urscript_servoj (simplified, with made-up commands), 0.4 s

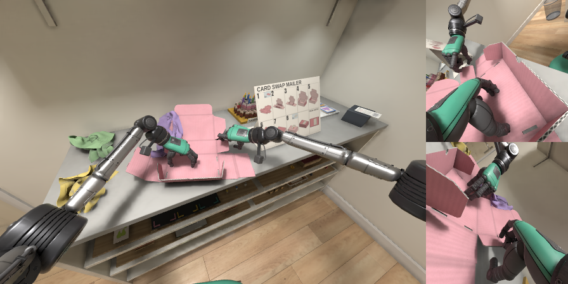R joints 72 50 -80 85 109 -21 -64, 630 -135 50, 48 17 -86, 34 87 36, 30, tips 16 16 107, 16 78 108, 6 43 74, -10 40 66, -21 39 60. L joints 54 19 -36 71 69 -86 -62, 554 75 18, 1 3 -100, 1 100 3, 72, tips 15 -3 124, 24 -90 126, 6 -90 125, -10 -40 66, -21 -39 59. Torso joints 231. Base. Head -6 33. Camera 146 -8 490, 75 -9 -66, -10 -99 1
right: servoj([1.2512, 0.8776, -1.3992, 1.4890, 1.9082, -0.3593, -1.1095])
right: rq_move(175)
right: set_thumb([0.016, 0.016, 0.107])
right: set_index([0.016, 0.078, 0.108])
right: set_middle([0.006, 0.043, 0.074])
right: set_ring([-0.010, 0.040, 0.066])
right: set_little([-0.021, 0.039, 0.060])
left: servoj([0.9363, 0.3245, -0.6250, 1.2460, 1.2081, -1.4977, -1.0901])
left: rq_move(63)
left: set_thumb([0.015, -0.003, 0.124])
left: set_index([0.024, -0.090, 0.126])
left: set_middle([0.006, -0.090, 0.125])
left: set_ring([-0.010, -0.040, 0.066])
left: set_little([-0.021, -0.039, 0.059])
set_torso([0.231])
set_base([0.000, 0.000, 0.0000])
set_head([-0.1017, 0.5790])

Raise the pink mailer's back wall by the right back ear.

right: servoj([1.3370, 0.8077, -1.5268, 1.4838, 1.8066, -0.2827, -0.9450])
right: set_middle([0.006, 0.044, 0.074])
right: set_ring([-0.010, 0.041, 0.066])
left: servoj([0.9389, 0.3135, -0.6540, 1.2213, 1.1721, -1.4890, -1.0823])
left: rq_move(45)
left: set_index([0.022, -0.096, 0.125])
left: set_middle([0.007, -0.098, 0.127])
left: set_little([-0.021, -0.038, 0.059])
set_base([0.000, 0.000, -0.0002])
set_head([-0.0993, 0.5791])
